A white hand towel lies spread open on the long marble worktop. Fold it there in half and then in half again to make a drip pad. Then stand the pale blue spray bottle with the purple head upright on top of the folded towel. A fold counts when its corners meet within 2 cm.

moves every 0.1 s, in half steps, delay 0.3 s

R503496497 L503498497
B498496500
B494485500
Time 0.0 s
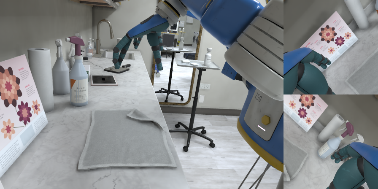C521 R513533497500600500400500499096t515488623i521606624m504606625e612504531 L503533396500600500600500501096t515512623i521394624m504394625e546508317

R506498502 L504496501 B489470500
B485457500
B481449500
B479445499
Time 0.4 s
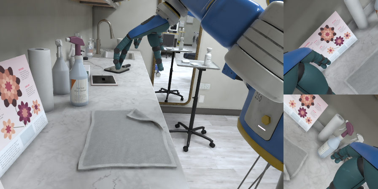C521 R515532499500600501400500499096t515488623i521606624m504606625e614503537 L505534398500600501600500501096t515512623i521394624m504394625e549508323

B480447499
B483456499
B487467500
B493481500
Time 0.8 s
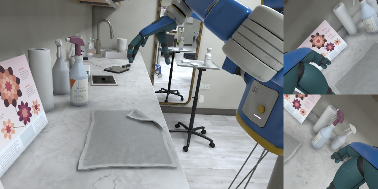C521 R523533523500600499400500499096t515488623i521606624m504606625e620505554 L513533423500600500600500501096t515512623i521394624m504394625e554508341

hold
hold
hold
hold
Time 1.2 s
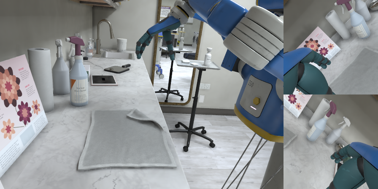C521 R528533537500600499400500499096t515488623i521606624m504606625e626502568 L517533436500600499600500501096t515512623i521394624m504394625e560509354

hold
hold
hold
hold
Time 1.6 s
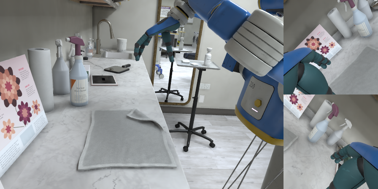C521 R527532533500600500400500499096t515488623i521606624m504606625e626503568 L517533432500600500600500501096t515512623i521394624m504394625e560509354

hold
hold
hold
R505510497500498500500t500510501i500490501m500489500 L497502491t500490501i500510501m500511500
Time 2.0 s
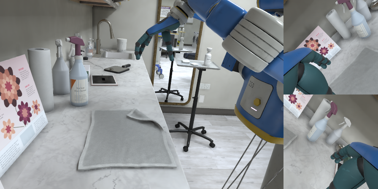C521 R527533535500600499400500499096t515488623i521606624m504606625e626504569 L517533435500600500600500501096t515512623i521394624m504394625e560508355

R504530501500496500500t500512501i500488501m500488500 L487512481500498500500t500489501i500512501m500512500
R501562498500494500500t500513501i500487501m500488500 L468526466t500487501i500513501m500512500
R500586494500492500500t500512500i500489500m500488500 L457538450500498500500t500488500i500511500m500512500
R498602485500492500500t500512500i500489500m500488500 L449546439500496500500t500488500i500511500m500512500
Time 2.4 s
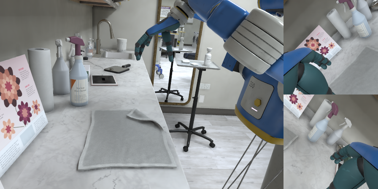C521 R528535535500600500400500498086t515496624i521597626m504598625e625507570 L516534432500600500600500501087t515504624i521403626m504402625e560509354

R498602479500492500500t500512500i500490500m500488500 L448546437t500488500i500510500m500512500
R496598470502492501500t500512500i500489500m500488500e487540509 L449546439500496500500t500488500i500511500m500512500
R492592458502490501500t500506500i500493500m500493500e471552508 L450548437t500489500i500510500m500510500
R483582445500490500500t500507499i500495499m500498499e448574506 L451550440501496502500t500494499i500505499m500502499
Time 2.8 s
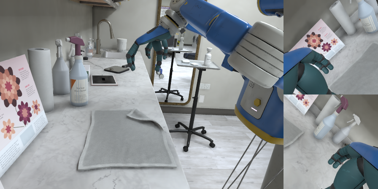C521 R526554533500600499400500493058t515510624i521583626m504584625e622523576 L506543422500600500600500503059t515490624i521417626m504416625e561516347

R476576432500492500500t500502500i500496500m500496500 L451552442t500499500i500504500m500503500
R469564422500492500500t500503500i500497500 L450552443500496500500t500498500i500504500m500502500
R465550414500492500500t500507499i500494499m500497499 L450552443t501486498i500511498m500507499
R462538410499490502500t501521496i500486497m500493498 L454554445500496500500t500495499i500504499m500501499
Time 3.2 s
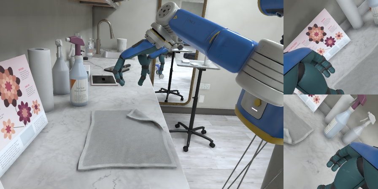C521 R524570525500600500401500487043t515518624i521576625m504577625e616531577 L497552412500600500600500505041t515481624i521425625m504424625e563520343

R461530407499490502500t500503500i500497500m500498500 L456556443t500501500i500497500m500500501e506526485
R459524406502492501500t500495501i500504501m500501501 L456556443499496502500t499507501m500498501e505522489
R458520404500492500500 L456558445
R455518405499492502500 L457560450501496502500
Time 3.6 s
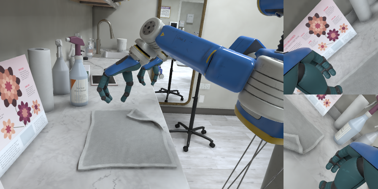C521 R515581506500600500402500480021t516531622i521565624m504570624e595551571 L485564400501600500600499508031t516475623i521431624m504427625e565528338

R455516405499490502500i500502500 L457564450
R454518407 L462566453500498500500
R456518410500494500500t500499500 L465566456500498500500
R463520422 L472560467
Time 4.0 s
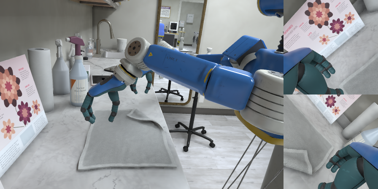C521 R506586487500600500403500475037t515521624i521573625m504573625e578559559 L476577390500600500600500510038t515480624i521427625m504427625e565534337

R472520440 L480550477
R484518462 L491536487
R494512479 L499520496
R498504493 L504508501
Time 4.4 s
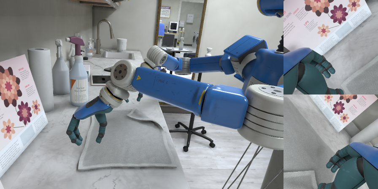C521 R498590471501600500404501472038t515521624i521573625m504574625e566563546 L470590383501600500599499511038t515480624i521427625m504427625e564540338

R501500498499500502500
hold
hold
hold
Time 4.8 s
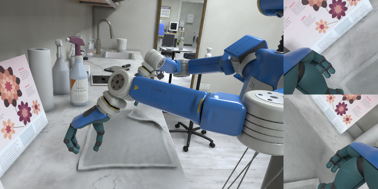C521 R496592468500600500404500472038t515521624i521573625m504574625e565565543 L469593382500600500599500511038t515480624i521427625m504427625e564542338

hold
L502494501
R505496504 L503492503
R505494504
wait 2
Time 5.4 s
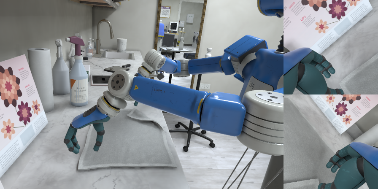C521 R496592468500600500404500472038t515521624i521573625m504574625e565565543 L469593382500600500599500511038t515480624i521427625m504427625e564542338

hold
R502500501
R501516502499506502500
R499532502499510502500
R499546502499512502500
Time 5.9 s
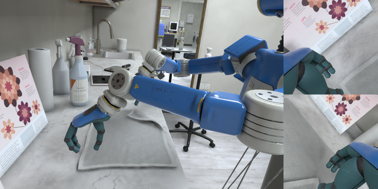C521 R497592469500600500404500472038t515521624i521573625m504574625e565565544 L469592382500600500599500511038t515480624i521427625m504427625e564541338

R499550504499512502500
R499544504499510504500
R501534502
R502522501499502502500
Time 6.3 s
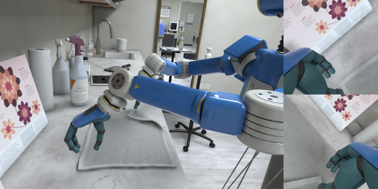C521 R496599469499600500402499479038t515521624i521573625m504574625e567569543 L469592382500600500599500511038t515480624i521427625m504427625e564541338

R502514501
R502508501
hold
R502504501 L502496501
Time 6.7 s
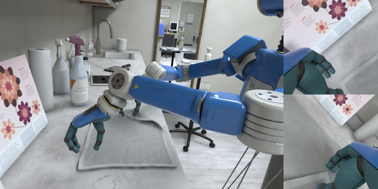C521 R496606469497600499402497482038t515521624i521573625m504574625e568572543 L469592382500600500599500511038t515480624i521427625m504427625e564541338

hold
R502502501
hold
hold
Rt500504500i500496500m500495500
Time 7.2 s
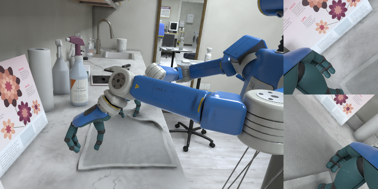C521 R496606469497600499402497482038t515520624i521573625m504574625e568572543 L470592382500600500599500511038t515480624i521427625m504427625e564541338

R504500501
R506500502i500496500m500495500
R508500502t501504500i500496500m500495500
R508500502i500496500m500495500
R508498502t501503500i500496500m500495500
R508498502t500503500i500496500m500495500
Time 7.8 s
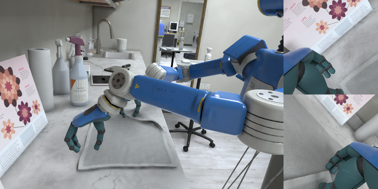C521 R496606469497600499402497482030t514523624i521569625m504568625e569572543 L470592382500600500599500511038t515480624i521427625m504427625e564541338

R508500502t500503500i500496500m500495500
R508500502t500503500i500495500m500495500
R508498502t500503500i500495500m500495500
R508498502t500503501i500495500m500495500
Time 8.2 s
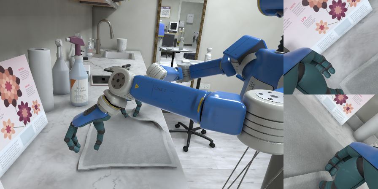C521 R497606470497600499402497482022t515527624i521565625m504563625e569572544 L469592382500600500599500511038t515480624i521427625m504427625e564541338

R508500502t500503501i500495500m500495500
R508500502t500503501i500495500m500495500
R508500502t500504500i500495500m500495500
R508500502t500505500i500494500m500495500
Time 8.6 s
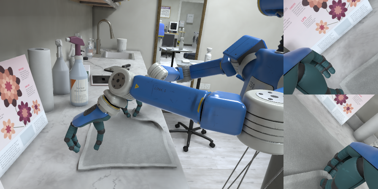C521 R499606470497600499402497482010t515532624i521559625m504556625e570573544 L469592382500600500599500511038t515480624i521427625m504427625e564541338

Rt500505500i500494500m500494500
Rt500505500i500493499
R502500501t500506500i500493498
Rt501511497i499490497m500494497
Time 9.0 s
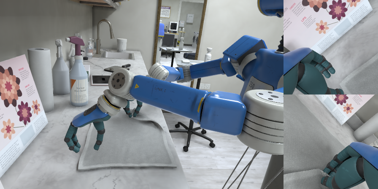C521 R500606470497600499402497482001t515536625i521554626m504551626e570573545 L469592382500600500599500511038t515480624i521427625m504427625e564541338

Rt502525490i497482492m501489494
Rt504536482i496474487m502485491
R502500501t505538480i495474486m502485491
Ri494476487m502485491
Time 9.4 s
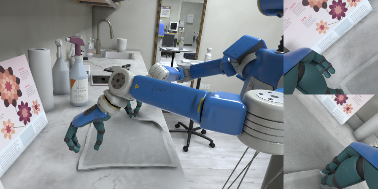C521 R500606470497600499402497482000t515537626i522552626m504551627e570573545 L469592382500600500599500511038t515480624i521427625m504427625e564541338

R501496502t505537481i495475487
R505488506
R508478507
R514466510
R517460511
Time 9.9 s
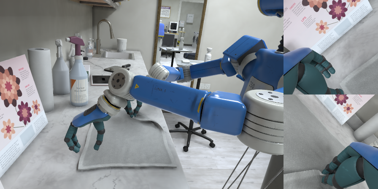C521 R500606470497600499402497482000t514538625i522550626m503549626e570573545 L469592382500600500599500511038t515480624i521427625m504427625e564541338

R521462513
R521472513
R514484508
hold
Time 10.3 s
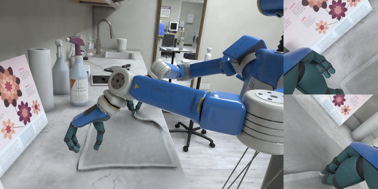C521 R502600472497600499402497482000t514538625i522550626m503549626e571570548 L469592382500600500599500511038t515480624i521427625m504427625e564541338

hold
hold
hold
hold
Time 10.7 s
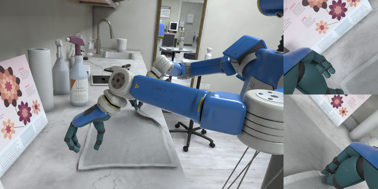C521 R504597473497600499402497482000t514538625i522550626m503549626e572569549 L469592382500600500599500511038t515480624i521427625m504427625e564541338

R501496498
hold
hold
R502498501
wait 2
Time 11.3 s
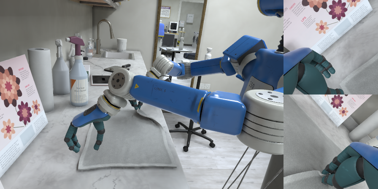C521 R504597473497600499402497482000t514538625i522550626m503549626e571569549 L469592382500600500599500511038t515480624i521427625m504427625e564541338

R507486504
R514470508
R530460517501502498500
R548460529
R556490535501500498500
R555532533
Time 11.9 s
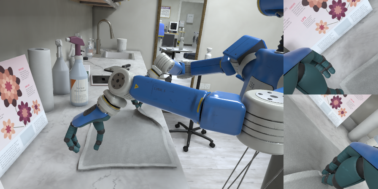C521 R507593475498600499402498483000t514538625i522550626m503549626e572567550 L469592382500600500599500511038t515480624i521427625m504427625e564541338

R541556525501500498500
R526556516501500496500
R514542508
R509528505
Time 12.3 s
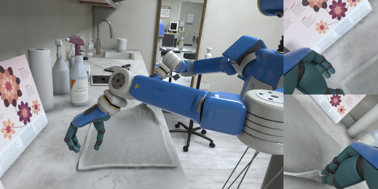C521 R517597481499600500402499483000t514538625i522550626m503549626e580568558 L470592382500600500599500511038t515480624i521427625m504427625e564541338

R506512502
hold
hold
hold
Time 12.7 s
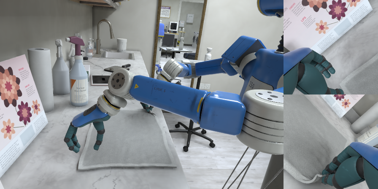C521 R519604482500600500402500483000t514538625i522550626m503549626e583570559 L469592382500600500599500511038t515480624i521427625m504427625e564541338

hold
Rt505535482i496476487m502487492
R504496501t503521491i498491496m501498496
Rt501496498i499510500m501514499
R505496504t501482500i500520501m501519500
R507492504t501479500i499523499m501522500
R509488505t501482501m500514500
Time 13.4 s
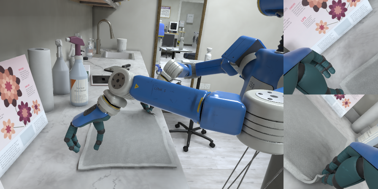C521 R519604482500600500402500483000t514539625i522551626m503552626e584570559 L469592382500600500599500511038t515480624i521427625m504427625e564541338

R509478505t500493500i499507499m500506499
R509470505t500499500i500501500
R510460503
R508456502t500501500
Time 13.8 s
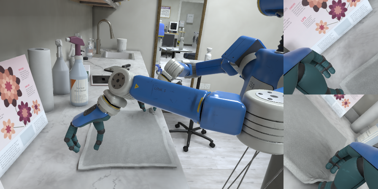C521 R520602483500600500402500483039t515519624i521574625m504573626e584569560 L469592382500600500599500511038t515480624i521427625m504427625e564541338

R504458501e489474503
R502464501
R502472501
R502478501
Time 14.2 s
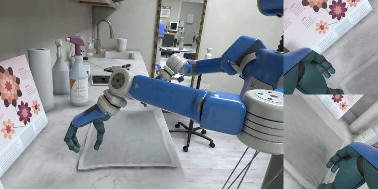C521 R521595484500600500402500483039t515520624i521574625m504573625e583565561 L469592382500600500599500511038t515480624i521427625m504427625e564541338

hold
hold
hold
R488494499
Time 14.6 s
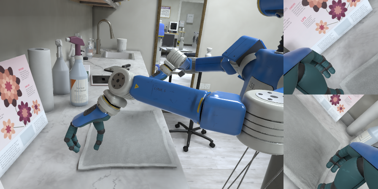C521 R521590484500600500402500483039t515520624i521574625m504573625e582563561 L469592382500600500599500511038t515480624i521427625m504427625e564542338

R470492495500502500500
R440486493
R415484490500504500500
R399482489
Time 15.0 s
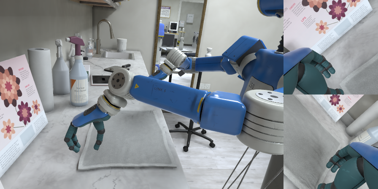C521 R519590484500600500402500483039t515520624i521574625m504573625e580563560 L469592382500600500599500511038t515480624i521427625m504427625e564541338

R395484488499504502500
R395484488
R397488488499504502500
R397492490
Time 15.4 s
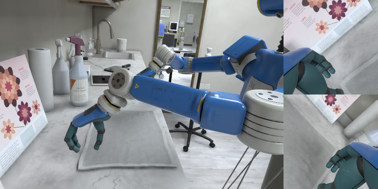C521 R502587482501600500401501485039t515520624i521574625m504573625e570562551 L469592382500600500599500511038t515480624i521427625m504427625e564542338

R395496490501504502500
R395504490
R399510489499504502500
R419520491
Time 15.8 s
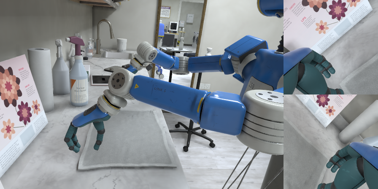C521 R484586480501600500401501487039t515520624i521574625m504573625e563561542 L469592382500600500599500511038t515480624i521427625m504427625e564541338

R439526494
R465526498
R485520500
R498510501
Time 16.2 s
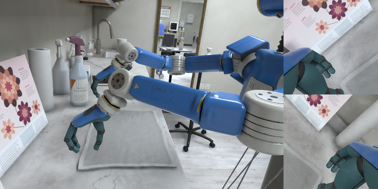C521 R463589477501600500401501489038t515520624i521574625m504573625e554558526 L469592382500600500599500511038t515480624i521427625m504427625e564541338

hold
hold
hold
R504506501 L502506501
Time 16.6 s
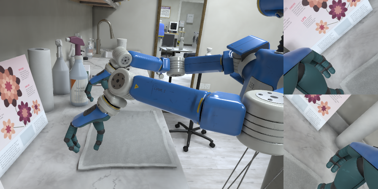C521 R459593477500600500401500489038t515520624i521574625m504573625e553559524 L469592382500600500599500511038t515480624i521427625m504427625e564541338

R506522502 L501522502
R505538504502502501500 L503540503
R505548504 L503552503
R505548504 L502552501
R505540504 L501542502
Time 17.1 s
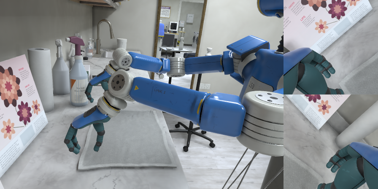C521 R459596477500600500401500489038t515520624i521574625m504573625e554561524 L469595382500600500599500511038t515480624i521427625m504427625e564544338

R504526501 L501528502498500501500
R504518501 L504514501
R502510501 L504504499
R502506501 L504500501
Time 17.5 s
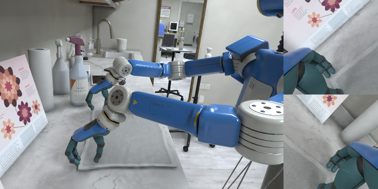C521 R460605478500600501400500490038t515520624i521574625m504573625e555565524 L469605383500600500599500511038t515480624i521427625m504427625e564548339

L502502501
Rt500501500m500500501 L500504500
L500504500
hold
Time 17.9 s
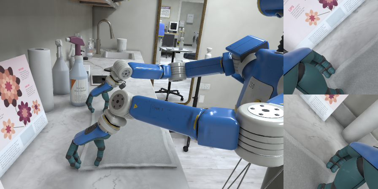C521 R460607478500600501400500490038t515520624i521573625m504573625e555566524 L470606383500600499599501511038t515480624i521427625m504427625e564549339

hold
R504506501t500505500i500495500m500495500 L502502501t500495500i500504500m500505500
R506506502 L504502501
R508504502t500505500i500495500m500495500 L506504500t500495500i500504500m500505500
R508504502t500505500i500495500m500495500 L508504500t500495500i500504500m500505500
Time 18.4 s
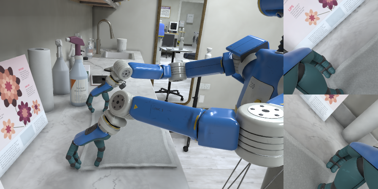C521 R460607478499600501400500490038t515520624i521573625m504573625e555566524 L470607383499600499599501511038t515480624i521427625m504427625e564549339

R508506502t500504500i500495500m500495500 L508504500i500504500m500505500
R508506502500500500500t500504500i500495500m500495500 L508504500t500496500i500504500m500505500
R510506503t500505500i500495500m500495500 L508504500t500496500i500504500m500505500
R510506503i500495500m500495500 L508504500t500497500i500504500m500504500
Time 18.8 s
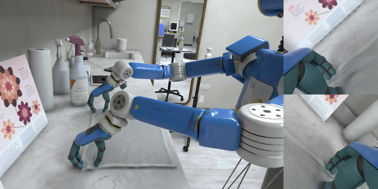C521 R461607478500600501400500490026t515526624i521567625m504566625e556566525 L471607383499600499599501511026t515474624i521432625m504434625e565549338

R508506502t500504500i500495500m500495500 L508504500t500497500i500504500m500504500
R508504502t500504500i500495500m500495500 L508506500t500497500i500504500m500504500
R508504502t500504500i500495500m500495500 L508504500t500497500i500504500m500504500
R510506503t500504500i500494500m500495500 L508504500t500497500i500504500m500504500
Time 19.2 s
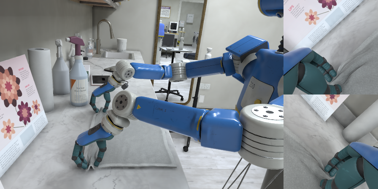C521 R462607478499600500401499490014t515531624i521561626m504560625e557567526 L472607383499600499599501511016t515469624i521437625m504439625e565549337

R510504503t500504500i500494500m500495500 L508506500t500497500i500504500m500504500
R510504503t501504500i500494499m500495500 L508504500i500504500m500504500
R507506504t501505500i500493499m500495500 L508504500t500498500i500505500m500504500
Rt501504500i500493499m500494500 Lt500497501i500505500m500505500
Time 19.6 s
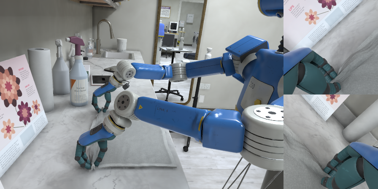C521 R464607478499600500401499490004t515536624i521556626m504554625e557568528 L473607383499600499599501511007t516465624i521442625m504444625e566549336

Rt500503499i500496499m500498499 L504506501501500498500t500501500i500506500m500505500
Rt502518494i499488495m500493496 Li500506499m500506499
Rt503531487i497480491m501489494 Li500508498m500501499
Rt505539481i497475487m501486492 Lt500489497m500503498
